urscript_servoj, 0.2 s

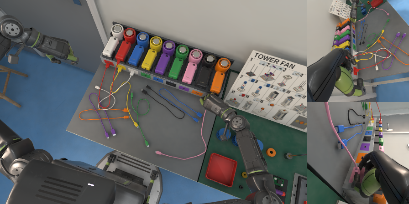R joints 77 66 -95 89 140 -27 -122, 570 -286 31, 72 7 -69, -3 100 7, 5, tips 19 34 106, 18 61 108, 7 46 63, -10 43 56, -22 42 50. L joints 118 72 -102 91 129 -82 -53, 429 336 223, 0 -1 -100, -28 96 -1, 26, tips 16 -19 106, 16 -75 107, 6 -44 74, -10 -40 66, -21 -39 59. Torso joints 332. Base. Camera 167 -133 951, 30 10 -95, 35 -94 1
servoj([1.3443, 1.1543, -1.6603, 1.5611, 2.4374, -0.4650, -2.1348]) # right
rq_move(243) # right
set_thumb([0.019, 0.034, 0.106]) # right
set_index([0.018, 0.061, 0.108]) # right
set_middle([0.007, 0.046, 0.063]) # right
set_ring([-0.010, 0.043, 0.056]) # right
set_little([-0.022, 0.042, 0.050]) # right
servoj([2.0611, 1.2627, -1.7835, 1.5926, 2.2502, -1.4297, -0.9273]) # left
rq_move(187) # left
set_thumb([0.016, -0.019, 0.106]) # left
set_index([0.016, -0.075, 0.107]) # left
set_middle([0.006, -0.044, 0.074]) # left
set_ring([-0.010, -0.040, 0.066]) # left
set_little([-0.021, -0.039, 0.059]) # left
set_torso([0.332])
set_base([0.000, 0.000, 0.0000])

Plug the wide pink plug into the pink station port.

servoj([1.3620, 1.1621, -1.6738, 1.5758, 2.4186, -0.4692, -2.0909]) # right
rq_move(255) # right
set_thumb([0.019, 0.042, 0.102]) # right
set_index([0.019, 0.053, 0.104]) # right
set_little([-0.022, 0.042, 0.051]) # right
servoj([2.0640, 1.2675, -1.7824, 1.5985, 2.2493, -1.4307, -0.9249]) # left
set_ring([-0.010, -0.040, 0.065]) # left
set_little([-0.022, -0.039, 0.059]) # left
set_base([0.001, 0.000, 0.0010])
